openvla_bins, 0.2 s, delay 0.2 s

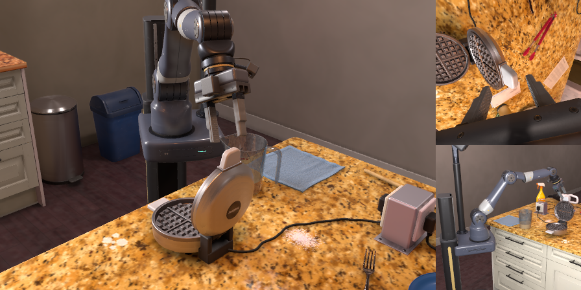R 20 -23 949, 13 99 -11, 75 -17 -64, 60. Camera 682, 2 -90 -43

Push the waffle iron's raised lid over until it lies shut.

121 136 132 134 131 126 139
